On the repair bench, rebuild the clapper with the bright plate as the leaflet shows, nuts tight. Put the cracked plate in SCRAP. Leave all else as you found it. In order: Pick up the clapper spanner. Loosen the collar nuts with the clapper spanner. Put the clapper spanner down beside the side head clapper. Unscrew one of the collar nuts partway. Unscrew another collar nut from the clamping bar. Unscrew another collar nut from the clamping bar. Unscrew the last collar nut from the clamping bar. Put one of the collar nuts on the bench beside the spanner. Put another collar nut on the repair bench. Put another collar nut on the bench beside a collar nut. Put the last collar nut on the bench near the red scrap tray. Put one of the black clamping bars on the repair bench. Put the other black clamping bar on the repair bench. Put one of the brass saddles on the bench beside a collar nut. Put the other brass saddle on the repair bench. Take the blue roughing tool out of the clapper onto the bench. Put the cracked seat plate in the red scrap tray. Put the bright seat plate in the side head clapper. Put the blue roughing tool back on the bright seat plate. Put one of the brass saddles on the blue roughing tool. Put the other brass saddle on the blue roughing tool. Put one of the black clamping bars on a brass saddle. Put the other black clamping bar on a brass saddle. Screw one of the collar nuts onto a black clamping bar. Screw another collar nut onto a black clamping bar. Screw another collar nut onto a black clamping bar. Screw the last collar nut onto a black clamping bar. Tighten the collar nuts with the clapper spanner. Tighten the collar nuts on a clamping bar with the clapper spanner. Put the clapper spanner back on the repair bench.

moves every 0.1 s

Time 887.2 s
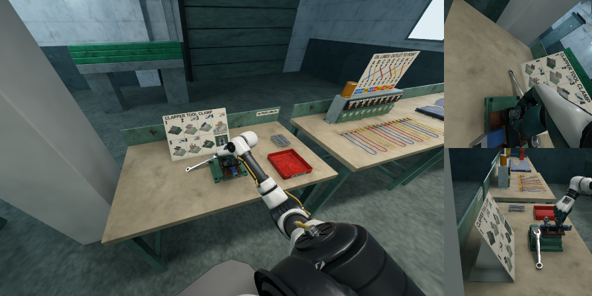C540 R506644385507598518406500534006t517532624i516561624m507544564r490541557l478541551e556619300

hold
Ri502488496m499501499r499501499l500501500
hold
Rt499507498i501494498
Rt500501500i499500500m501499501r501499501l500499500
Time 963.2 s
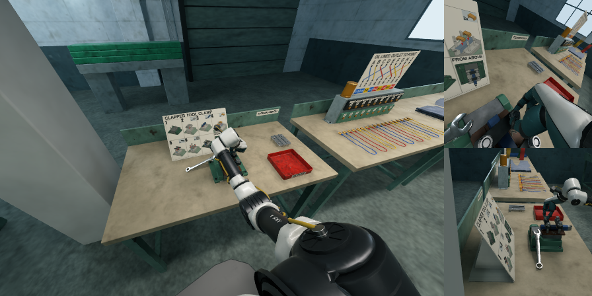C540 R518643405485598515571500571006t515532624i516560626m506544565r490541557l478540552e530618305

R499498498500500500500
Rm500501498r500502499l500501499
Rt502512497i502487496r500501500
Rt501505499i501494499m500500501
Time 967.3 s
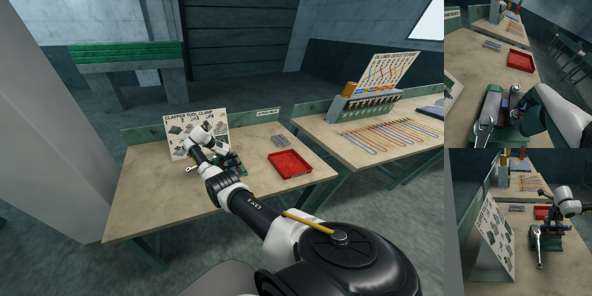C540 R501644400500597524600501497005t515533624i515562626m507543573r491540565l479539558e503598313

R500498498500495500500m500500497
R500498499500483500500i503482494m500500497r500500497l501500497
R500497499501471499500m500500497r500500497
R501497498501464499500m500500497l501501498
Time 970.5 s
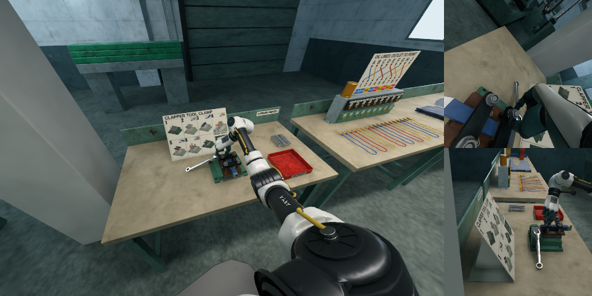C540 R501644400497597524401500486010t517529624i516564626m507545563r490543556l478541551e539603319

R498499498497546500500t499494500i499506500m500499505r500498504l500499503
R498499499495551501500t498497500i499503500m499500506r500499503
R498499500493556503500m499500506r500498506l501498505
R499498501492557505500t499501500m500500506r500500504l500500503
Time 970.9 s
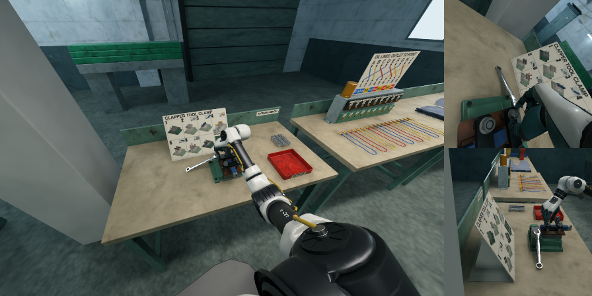C540 R501644400508599513415500553016t515525624i515568626m506544570r490541561l478540556e541614310

R500498501492557508500m500499504r500500504l500500503
R501499500492558510500m500500503r500500502l500500502
R502499500494558511500r500500502
R502500498496558512500m500500501l501500501
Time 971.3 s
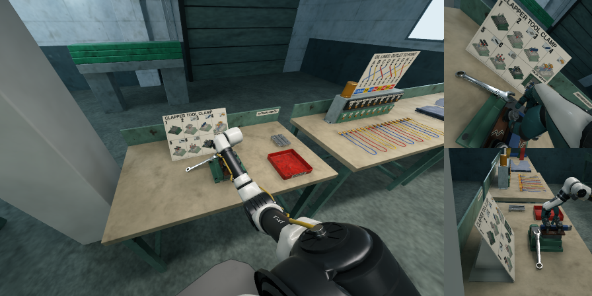C540 R501643400498600500477500597015t515526624i515568626m506544573r490541565l478540558e534618305

R502500497499558512500m500500501r500500502l501500501
R502500497501558512500r500499501
R501500497503559510500r500499501l500499501
R500500496504558507500
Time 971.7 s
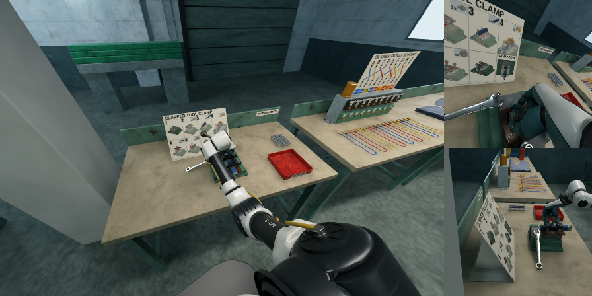C540 R501644400484598510552500586015t515526624i515568626m506543574r490540566l479539559e524620301

R499499495504558504500
R498499496504555502500
R498498497503536500500
R499498497501517499500
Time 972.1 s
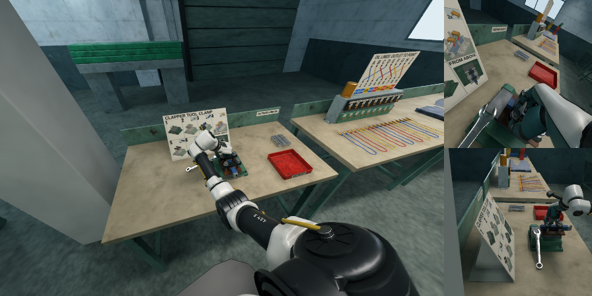C540 R502644400491597523591499541015t515526624i515568626m506543574r490540566l478539559e511613304

hold
hold
hold
Rt500505500i500494500
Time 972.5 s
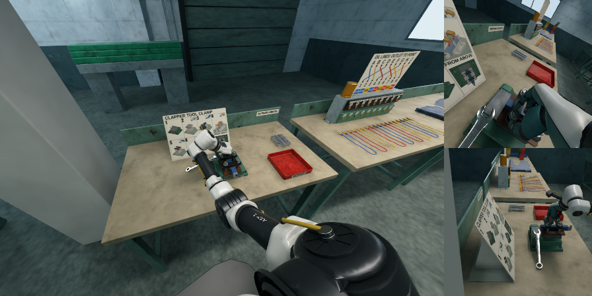C540 R502644400491597523592499539015t515526624i515568626m506543574r490540566l478539559e510613304

hold
Ri500493499
Rt500504500i501493499
Rt500504500i500498499
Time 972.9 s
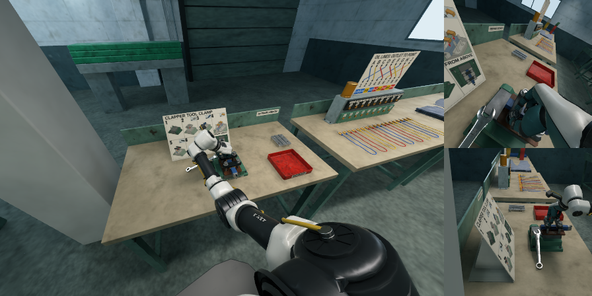C540 R502644400491597522592499539007t515531624i515562626m506543574r490540566l478539559e510613304

Rt500499500
Rt500505498i501493498m500500499r500500499
Rt501511496i502486496m500500497r500500497l501501498
Rt501515495i503483494
Rm500500497r500500497l501501497
R500498499499488500500m500500497r500500497
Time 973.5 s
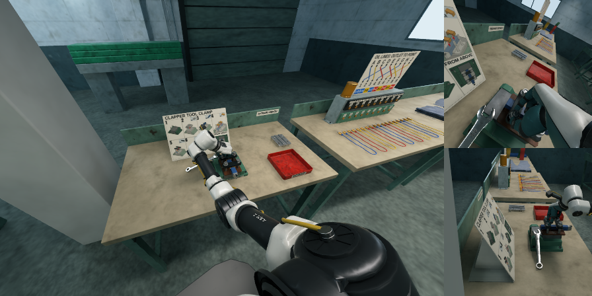C540 R501644399491597522592499540005t515532624i516561625m506544571r490540563l479540557e510613304

R500498500497466499500m500500497r500500497l500500498
R501498501496449497500m500500497r500500497l500500498
R500498501496442495500m500500497r500500497l500500498
R499498501496441492500
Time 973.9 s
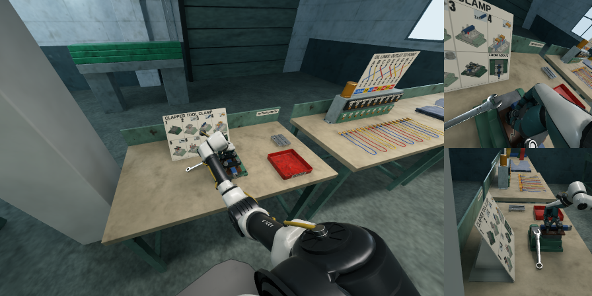C540 R501644400486599508548499588005t515532624i516561625m507544567r490540559l479540554e521619301

R498498501496440490500m500500497r500501497l500501498
R497498500498440487500
R497498499501441486500i502485495m500500497l500501498
R497498498504441487500
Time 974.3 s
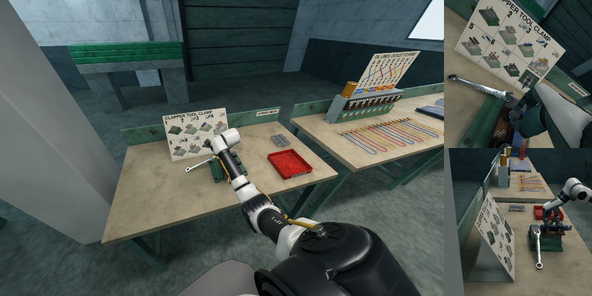C540 R501644400501600501469500595005t515532624i516561625m507544564r490541557l478541552e531619304

R498498497506440488500m500501498r499501499l500501499
R498498497507441490500
R499498497508443492500
R500498497508444495500r500502499
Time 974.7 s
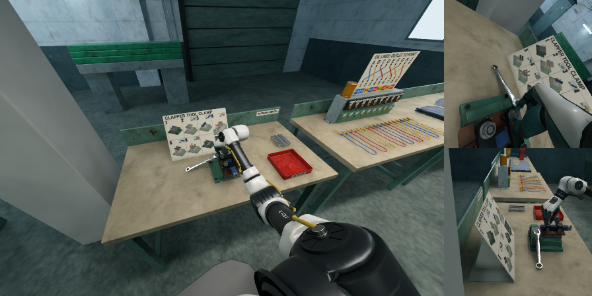C540 R501644400509598515411501546006t516531624i516560625m507545562r490542556l478542551e539615309

R501498497507445498500
R502498498505448500500
R502498498503456501500
R501498499501464500500
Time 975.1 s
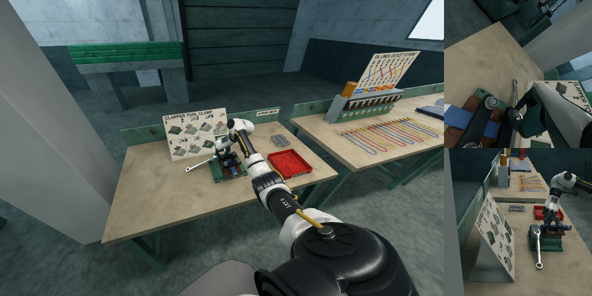C540 R501644400496597524402500482006t517532624i516560625m507545562r490543555l478542551e540605317

R501498499500468500500
R501498499500474500500
R500498499500485500500
R500498498
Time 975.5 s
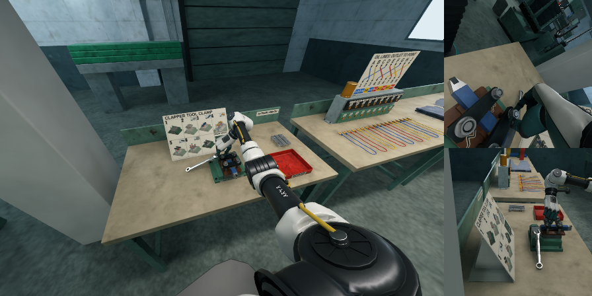C540 R501644400489597522411500454006t518532624i516560625m507545562r490543555l478542551e534593325

R500498498
hold
Rt498512496i502488496
R500498498500505500500t499504499i501495499
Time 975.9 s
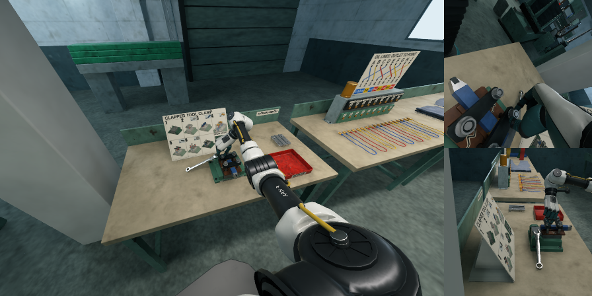C540 R501644400489597521411500454006t517532624i516560625m507545562r490543555l478542551e533593325

R499498498500511500500t500499500i500501500
R499499498500521499500t500497500i500503500
R499499498500531499500t500496500i499504500
R498499498499538500500
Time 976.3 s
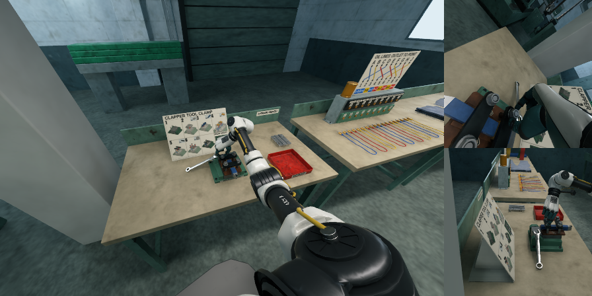C540 R501644400497597523401501485012t517528624i515564625m507545562r490543555l478542551e539603319

R498498498497545501500i500503500m500500501r500499501l500500501
R497498499495551501500t499499500i500502500m500499505r500498504l501498503
R498498500493555503500t498499500i500502500m500499504l501497504
R498498501493557504500m500499507r500499506l500499504
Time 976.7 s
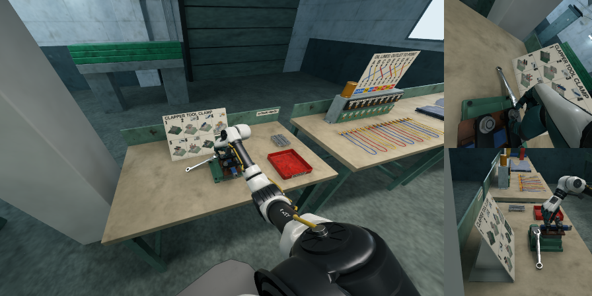C540 R501644400508599513414500552014t516527624i515567625m507544567r490541559l479540554e541614310

R500498501492557507500l500500503
R500499500493557509500l500500503
R502498500494558512500m499500502r500500502
R502499499496558513500m499500502r500500502l500500502
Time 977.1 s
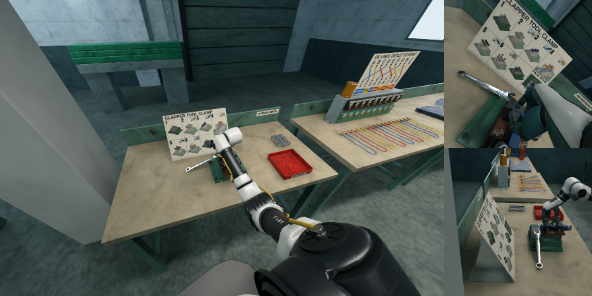C540 R501643400498600500475499597014t515526624i515568625m506543571r490541564l478540558e534618305

R503499498499558513500m500500502r500500502
R502500497501558511500m500500502l501500501
R501500496503558510500m500500502r500499501
R499499496504557508500r500499501
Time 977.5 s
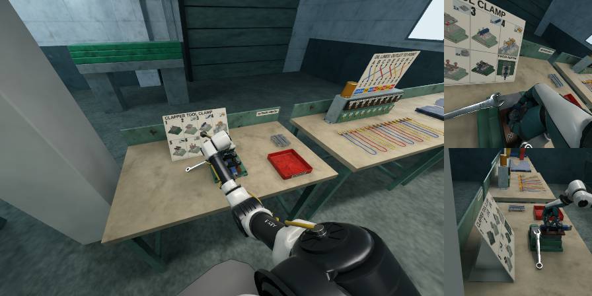C540 R502644400484598509550500586014t515526624i515568625m506543574r490540565l479540559e524620301

R499500496505558505500
R498499496504556502500
R498498497502538501500
R499497497501517500500
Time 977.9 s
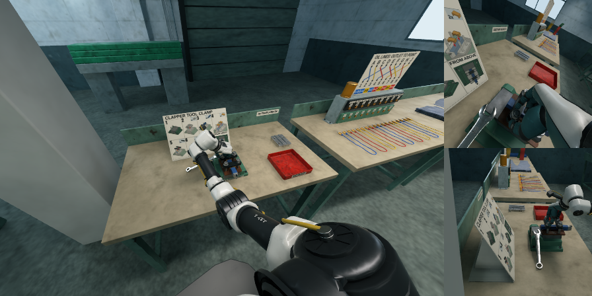C540 R502644400490597523591500541014t515526624i515568625m506543574r490540566l479540559e511614304

R501498498
hold
R500499498499500500500
hold
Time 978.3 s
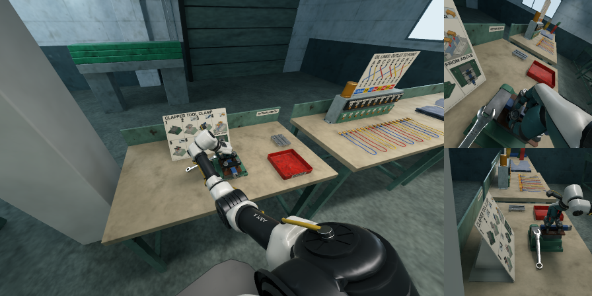C540 R501644400491597522592500540014t515526624i515568625m506543574r490540566l479540559e510613304

hold
R499498499
Rt499503500i500495500
hold
